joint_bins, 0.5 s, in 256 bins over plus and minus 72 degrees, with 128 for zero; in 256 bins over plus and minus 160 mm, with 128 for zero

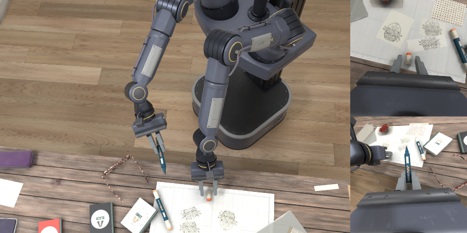R joints -31 80 -20 42 53 46 114, 650 220 132, 18 70 -69, 90 -40 -17, 15. L joints -10 62 -44 84 153 -14 72, 598 429 42, 33 47 -82, 81 -58 -1, 36. Torso joints 507. Camera 798 672 1342, -20 -39 -90, -79 61 -8

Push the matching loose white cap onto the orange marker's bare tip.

128 128 128 128 128 128 128 0 133 132 131 124 120 129 136 82 128
